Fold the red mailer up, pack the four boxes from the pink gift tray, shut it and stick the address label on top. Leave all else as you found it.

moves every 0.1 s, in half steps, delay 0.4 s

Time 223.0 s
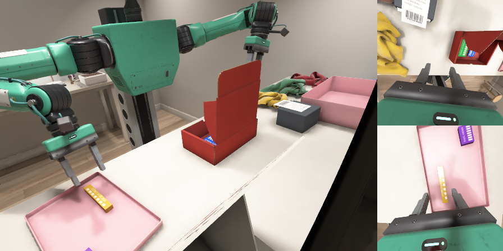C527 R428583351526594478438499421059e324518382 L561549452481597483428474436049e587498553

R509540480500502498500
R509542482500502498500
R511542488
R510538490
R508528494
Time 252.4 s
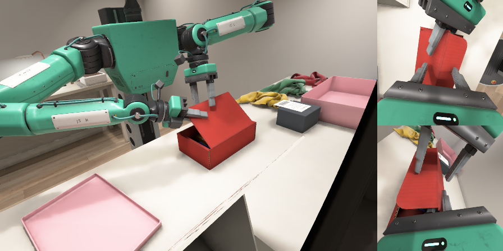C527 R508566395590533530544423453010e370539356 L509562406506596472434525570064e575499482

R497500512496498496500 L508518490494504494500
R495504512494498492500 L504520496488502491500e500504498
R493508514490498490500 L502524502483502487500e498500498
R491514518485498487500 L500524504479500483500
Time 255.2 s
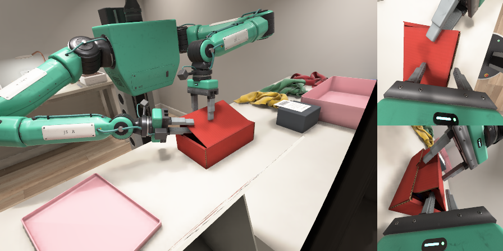C527 R492573390596519520524407472028e347540366 L507574408495598483438510578072e575507481

R487458481e486470509 L498518506504500502500
L498520506504500504500
R502498502 L498520506506500504500
L498520506508500506500
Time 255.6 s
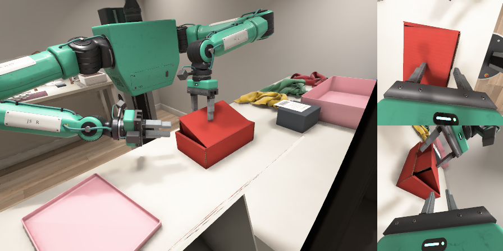C527 R479565380597518514522406472028e337525370 L507575408495598483438510578072e575508481

L498518504510500506500
L500516504510500508500
L500516504510500508500
L500512502510500508500
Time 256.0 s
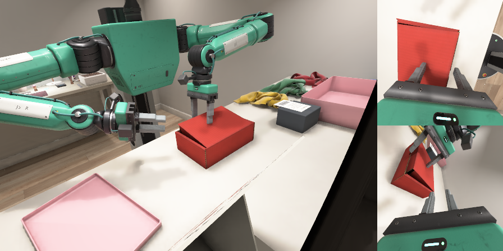C527 R478561378597519514523407472028e336524371 L506578409493599487438506579071e575510480

L500508502
hold
L500508504502500502500
hold
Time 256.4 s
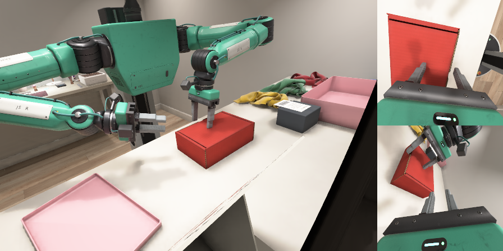C527 R478561378597519514522407472028e336524371 L506581409488599493438498579071e575514480

hold
hold
R502498504
R504498504
R504500504
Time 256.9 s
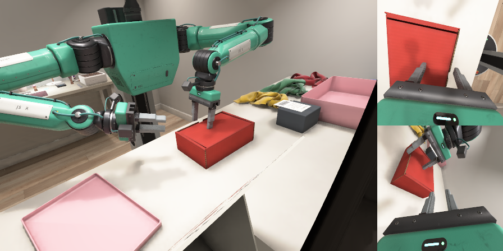C527 R478561378597519514522407472028e336524371 L506581409487599494438496579071e575514480

R502500504
hold
hold
L500480502e496486496
L502454504e500474502
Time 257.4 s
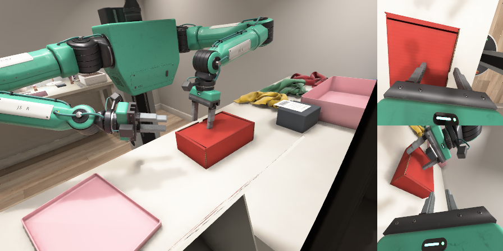C527 R479562378597519514522407472028e337524371 L506581409487599494438496579071e575514480

L504440504e502470506
L513444513500500498500e507472516
L547452528494500494500e522470545
L582460544490500490500e539474578
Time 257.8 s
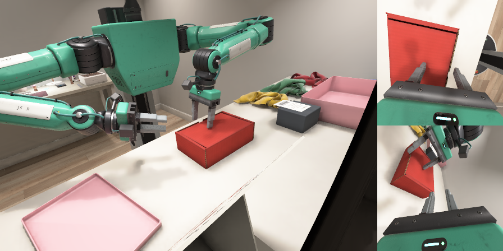C527 R479562378597519514522407472028e337524371 L506577409486599495438495579072e575511480

L604470555489498487500e544478598
L608482559487500485500e539488604
R504500504502502504500 L604492555485500481500e533492604
R508500504504504510500 L598498550485500481500
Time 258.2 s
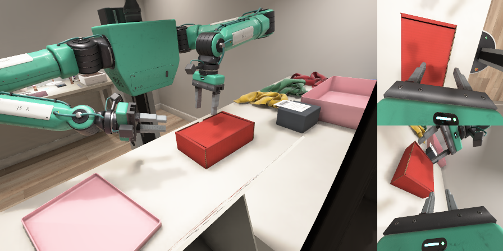C527 R479561378597519514522407472028e337524371 L515567414490599492438500579072e580505490

R514502507505506514500 L586498544487500481500
R520502507507508518500 L574498537489498483500
R520502509509510522500 L567498535489498485500
R528504511512514535500e558444465 L576498539487500483500
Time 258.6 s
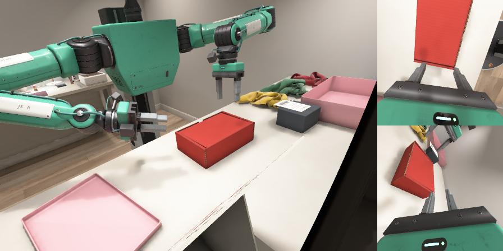C527 R480562379597522513525408470028e338523370 L537565425502598481439516578072e587503512

R535508518516518549500e586432454 L590496546485500479500e506508598
R545510524521522561500 L596496550483500479500e499510604
R549508526525526569500 L594496550485500483500e494512600
R551510528527528577500 L588502548487500485500
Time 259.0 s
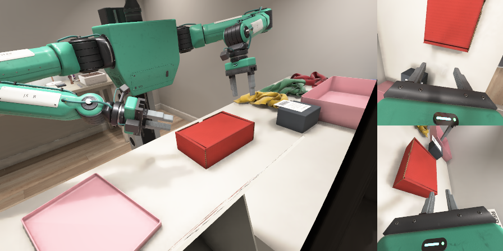C527 R484563380592538508538416461028e345515364 L552565432513595472441530575072e590505529

R551508532528532583500 L584504544489500487500
R552506536530534585500 L578510543493500488500
R550502540530532581500e695442521 L572512541492498490500
R533498531522520555500 L547508526
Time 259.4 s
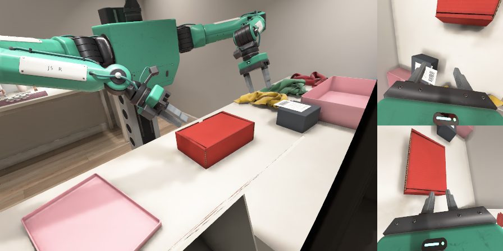C527 R494565384564576504563450440028e375494355 L572564442525589462446546571072e589507551

R511496517
L496494500500500498500
hold
R498500500
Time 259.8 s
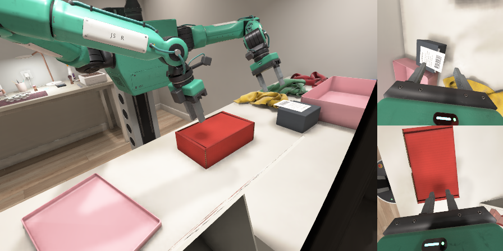C527 R504566391517598512563498422028e411481358 L587567450531585458449552568072e585512564

hold
L500500500
R498500500 L498500500
hold
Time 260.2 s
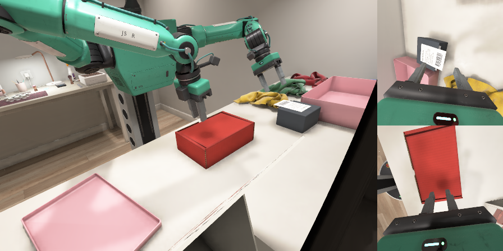C527 R504566391516598513562500422028e412481358 L587567450532585458449553568072e585512565

L498498500
hold
hold
R496498500500500500493 L496506510477500483460
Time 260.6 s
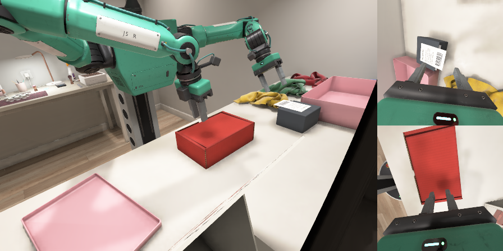C527 R504567391516598513562500422028e412481358 L587567450532585458449553568072e585512565

R494498502 L491512516455500466460
L489516520450500462460
R494496504500502500500 L491518512451500466479
L496524502457502470500
R496500500 L500528498463502470500e496530506
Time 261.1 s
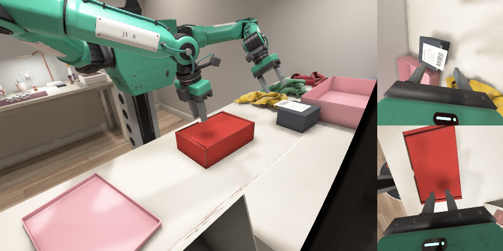C527 R504567391516598513562500422021e412481358 L587569452541574446456568559050e583515572

R494500502 L507532488467500473500e507532480
L511536480471500479500e513532467
R494498502 L515530475481502487500
L517518473
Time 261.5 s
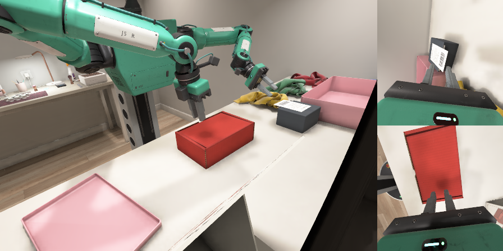C527 R503566392516598513562500421021e411481358 L586574453554543428474590534029e580523578

R496498504 L519506471498500498500
R496498502 L519502471
L513500479
hold
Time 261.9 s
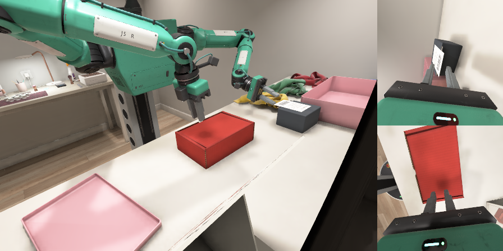C527 R503566392516598513562500421021e411481358 L590581448557527422484596521029e582528572

hold
hold
hold
hold
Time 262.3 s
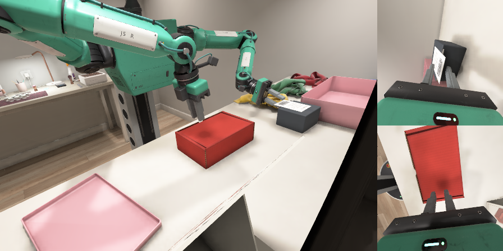C527 R502566392516598513562500421021e411481358 L593581444558526423484596521029e584529568

R494498500 L496496500
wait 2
R498498500
hold
L498498500500500498470
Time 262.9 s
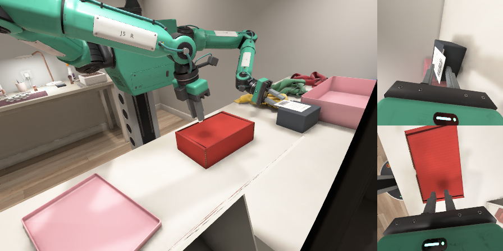C527 R502566392516598513562500421021e410481358 L593581444558526423484596521029e584529568

hold
L498498500500500500500
hold
hold
hold
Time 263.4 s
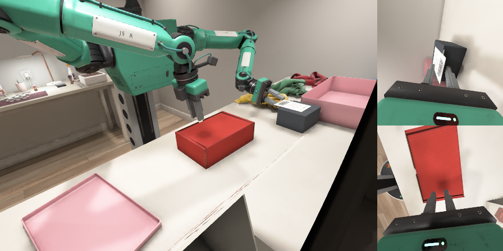C527 R502566392516598513562500421021e410481358 L593581444558526423485597521006e584529568

hold
L496502502
L496494504
L494484508
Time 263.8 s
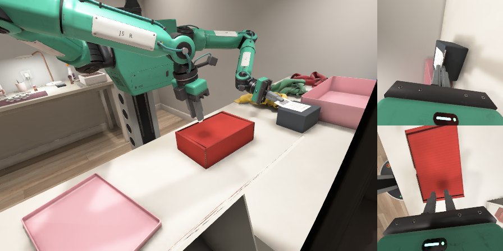C527 R502566392516598513562500421021e410481358 L593580444558525422485597520000e584529568

L489470512
L485456515
L485448515
L485436519
L483428521
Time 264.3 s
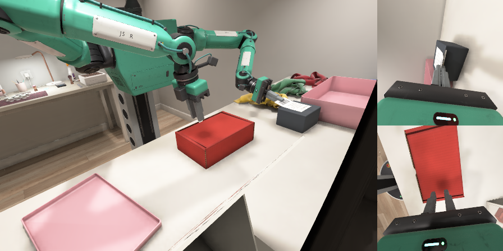C527 R502566392516598513562500421021e410481358 L592578444558526423485597521000e583528570

L487444515
L492474508
hold
hold
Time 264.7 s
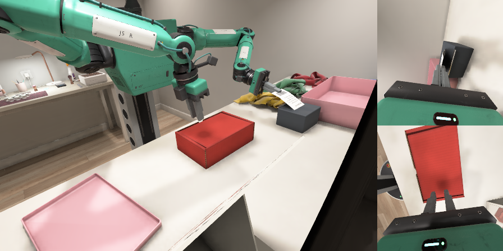C527 R502566392516598513562500421021e410481358 L589567448558526423484596521000e580523577

hold
L498498500
Le504490492
R498500500e504494498 L498500500e504486490
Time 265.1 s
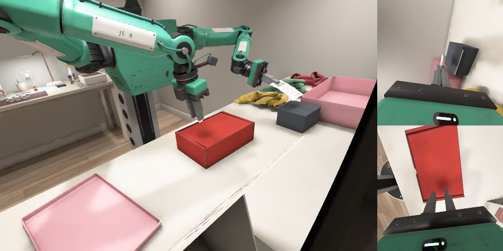C527 R502566392516598513562500421021e410481358 L588562450558526423484596521000e580523578

Re506492496 Le504486490
Re508490496 Le504486490
Re508486496 Le505480488
Re510484494 Le505478486
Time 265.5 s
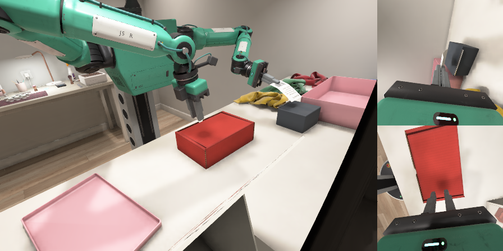C527 R502566392516598513562500421021e411480358 L588562449558526423484597521000e580521578

Re512482495 Le505476486
Re514480495 Le507474484
R496502502e514480495 Le507474482
Re514480495 Le507474482
